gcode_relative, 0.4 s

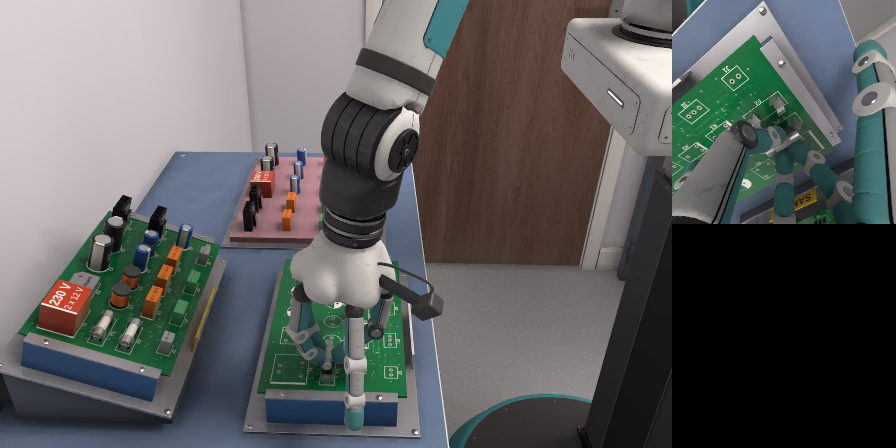R 494 336 55, 16 3 -99, 99 0 16, 7, tips 0 -11 146, 94 -30 144, 6 10 146, -6 10 146, -89 -29 145. Base. Camera 454 846 516, 5 -86 -51, -100 -5 -1

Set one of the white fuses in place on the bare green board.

G91 G1 X0.0 Y1.2 Z-1.5 A0.0 B0.0 C0.0 S0.0
